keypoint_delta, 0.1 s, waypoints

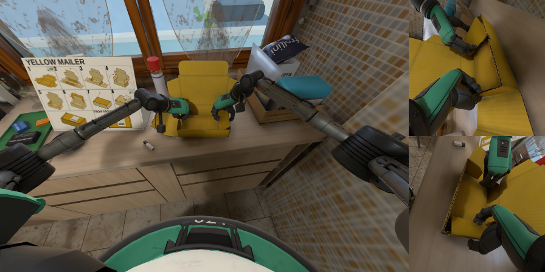R 91 445 446, 20 98 8, -93 16 33, 45, tips 15 17 124, 24 76 126, 6 78 127, -10 40 66, -21 39 60. L -107 456 464, -11 91 41, -95 3 -32, 0, tips 14 -41 123, 22 -51 124, 5 -55 124, -10 -43 56, -22 -41 51. Base. Head 3 50. Camera 494, 0 79 61, 100 0 0

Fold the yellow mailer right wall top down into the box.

R502503501496500500505500498t500500500i500500500m500496499r500500500l501500500 L500500502500500498500500498t507465480i497518490m500518489r500501500l500500500 B500500500 E499500
